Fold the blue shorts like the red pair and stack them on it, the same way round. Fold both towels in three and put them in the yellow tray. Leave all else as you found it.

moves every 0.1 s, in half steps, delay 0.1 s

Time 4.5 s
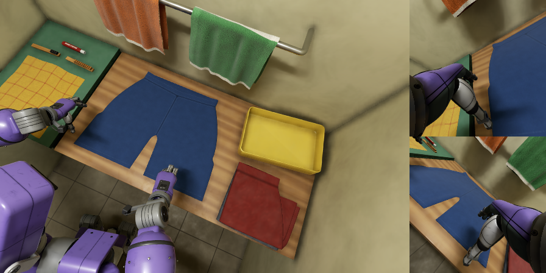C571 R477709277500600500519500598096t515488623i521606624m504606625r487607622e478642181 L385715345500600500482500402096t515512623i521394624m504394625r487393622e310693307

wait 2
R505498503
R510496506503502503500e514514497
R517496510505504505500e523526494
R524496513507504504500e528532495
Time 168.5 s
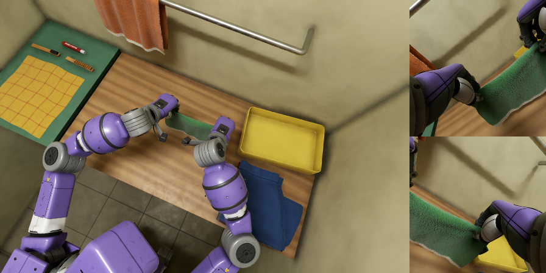C571 R527693325509598517546481586003t515539624i521557625m504558626r487552622e538681231 L483693342510598517450520416003t516460625i520441626m504442625r488449622e400682295

hold
hold
hold
hold
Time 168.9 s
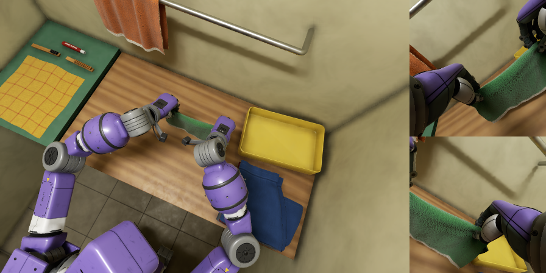C571 R527693325509598517546481586003t515539624i521557625m504558626r487552622e538681231 L483693342510598517450520416003t516460625i520441626m504441625r488449622e400682295

R500488500505500497500 L500490502505500497500e492492500
R500478500511500495500 L500478500509500496500
R500468498513500493500 L500470498513500493500
R501466498513500493500 L501466498513500493500
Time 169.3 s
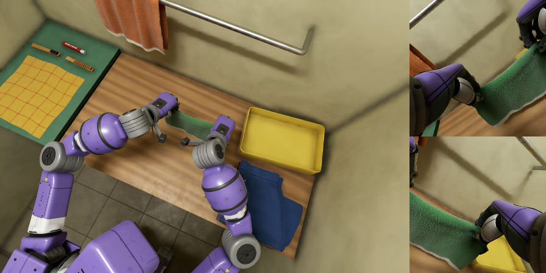C571 R527688325512596523546474585003t515539624i521557626m504558626r487552622e539681230 L483689342513597523450526417003t516459625i520441626m504441625r488449622e398680295

R500470500513500493500 L500470500513500493500
R500476500511500493500 L500474500511500493500
R498486500 L500484500
R500494500502500500500 L500494500
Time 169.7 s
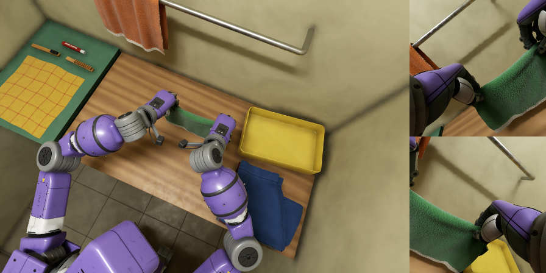C571 R527683325516594530544466583003t515540624i521557626m504558626r487552622e539680229 L484683343517594529452534419003t516459625i520441626m504441625r488449622e397679295

hold
R500500500
B501500500
B507500495
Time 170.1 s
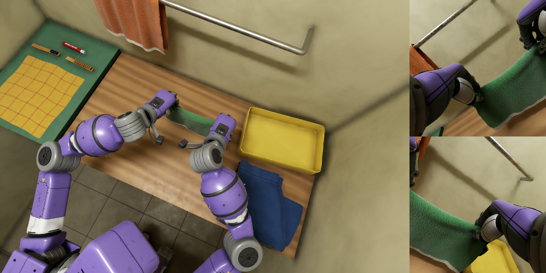C571 R527683325516594530544466583003t515540624i521557626m504558626r487552622e539680229 L484683343517594529452534419003t516459625i520441626m504441625r488449622e397679295

B518499486
B532497476
R505506505500500500500 L505506505500500500500 B544496468
B554495461
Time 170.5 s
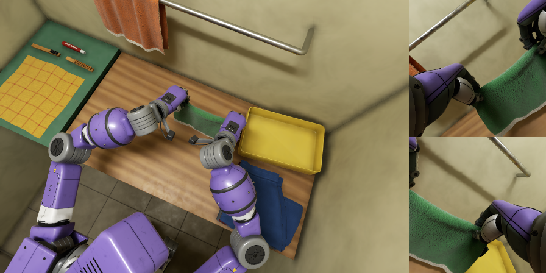C571 R547683330519594529551465579003t514540624i521557626m504558626r487552622e549680233 L505683351520594528445534424003t516459625i520441626m504441625r488449622e411679308

L501502504 B559495456
B559495455
Rt506537480 B557495457
B552495461
